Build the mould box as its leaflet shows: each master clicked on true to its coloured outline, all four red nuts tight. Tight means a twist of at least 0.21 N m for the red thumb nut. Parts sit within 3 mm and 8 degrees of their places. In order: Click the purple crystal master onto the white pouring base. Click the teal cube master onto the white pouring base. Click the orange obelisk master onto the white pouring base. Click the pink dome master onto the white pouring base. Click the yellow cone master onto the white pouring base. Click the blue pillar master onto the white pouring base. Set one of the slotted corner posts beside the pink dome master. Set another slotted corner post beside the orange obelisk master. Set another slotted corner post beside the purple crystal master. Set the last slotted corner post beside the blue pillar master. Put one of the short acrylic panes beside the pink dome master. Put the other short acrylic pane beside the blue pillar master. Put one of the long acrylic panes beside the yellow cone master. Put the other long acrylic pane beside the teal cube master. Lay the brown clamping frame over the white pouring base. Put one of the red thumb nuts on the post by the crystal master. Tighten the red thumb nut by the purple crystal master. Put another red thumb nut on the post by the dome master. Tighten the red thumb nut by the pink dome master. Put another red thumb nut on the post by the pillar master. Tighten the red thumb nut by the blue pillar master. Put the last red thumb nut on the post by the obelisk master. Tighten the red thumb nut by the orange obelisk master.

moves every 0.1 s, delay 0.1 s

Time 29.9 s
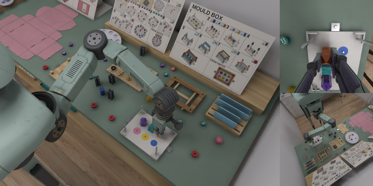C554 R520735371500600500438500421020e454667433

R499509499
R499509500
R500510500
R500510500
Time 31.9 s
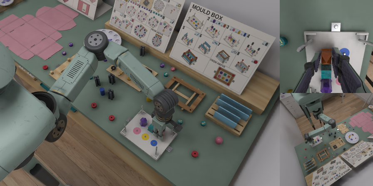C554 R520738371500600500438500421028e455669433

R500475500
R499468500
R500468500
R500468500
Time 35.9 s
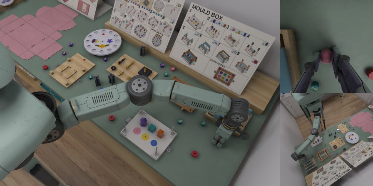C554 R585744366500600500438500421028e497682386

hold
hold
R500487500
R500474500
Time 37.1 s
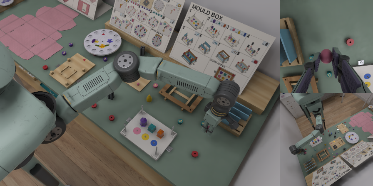C554 R567721368501600501426501433028e484667406

R444495507499513502500
R444495507500513501500
R445494507500513501500
R445495507500513502500
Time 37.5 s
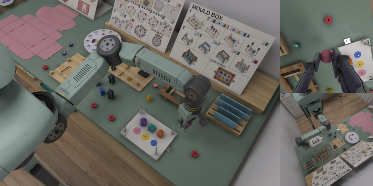C554 R542718371501600500414501449028e467663422

R444495507500513502500
R445495507499513502500
R444495507499514501500
R445498507500514501500e460508519
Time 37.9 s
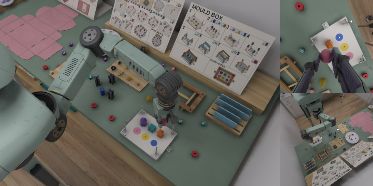C554 R519716374501600500406501467028e450662433

R446506507500514501500
R453515506500512502500
R470523504499508502500
R490528501
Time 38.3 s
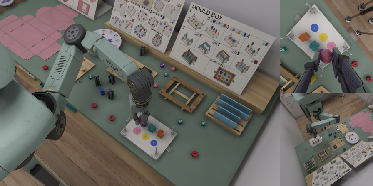C554 R496718377501600501401501486028e433666440

R499531500
R501529500
R500526500
R499523499
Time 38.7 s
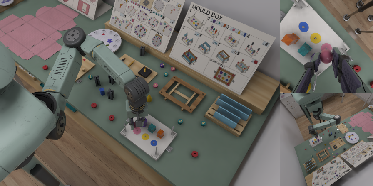C554 R494730377499600500401499488028e432672442

R500516500
R500509500
R500504500
hold
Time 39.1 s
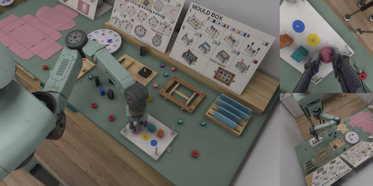C554 R494737377500600500401500488028e432676443

hold
hold
R500503500
R500506500
R500508500
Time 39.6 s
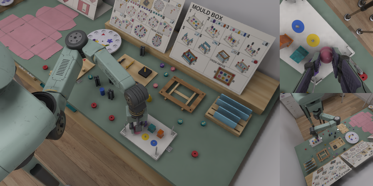C554 R494738377500600500401500488028e432676443

R500508500
R500509500
R500511500
R500511500500500500500
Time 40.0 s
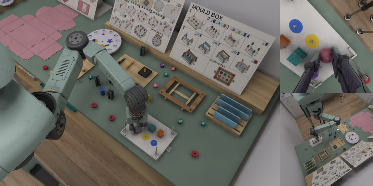C554 R494741377500600500401500488028e432677443

hold
hold
R500504500
R500499500
R500497500
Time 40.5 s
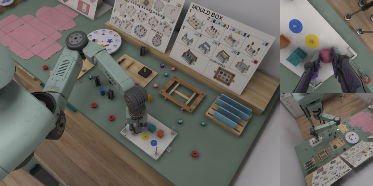C554 R494741377500600500401500488028e432677443

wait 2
R500499500
R500500500500500500510
R500500500500500500509
hold
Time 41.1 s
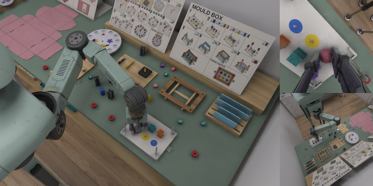C554 R494741377500600500401500488028e432677443

hold
hold
hold
R500488500
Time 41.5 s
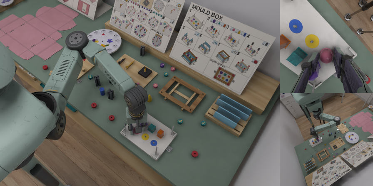C554 R494741377500600500401500488037e432677443

R500475500
R500467500
R500464500
R500463500
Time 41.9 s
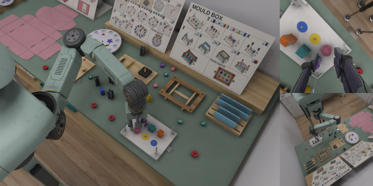C554 R494730377501600500401500488037e431673442

R501464502500499501511
R505472515500492501500
R510481529500486500500
R512492536500483500500
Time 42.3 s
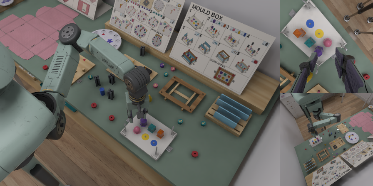C554 R495716381500600500402500481047e429666441

R513499540500482500500
R513504540500483500500
R513506540501483500500
R514507540501482500500
